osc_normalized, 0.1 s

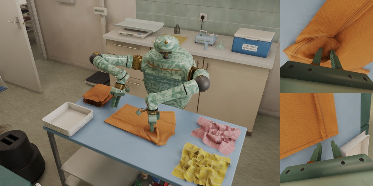R 513 -202 74, 49 -4 -87, 87 -7 49, 30. L 550 97 24, 1 -1 -100, -88 -48 0, 27. Base. Camera 1601 619 1001, -74 -42 -52, -49 87 -2

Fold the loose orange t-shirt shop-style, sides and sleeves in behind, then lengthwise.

[0.000, 0.000, 0.000, 0.000, 0.000, 0.000, 0.45, -0.008, 0.019, 0.001, 0.002, -0.005, 0.011, 0.50, 0.000, 0.000, 0.000]
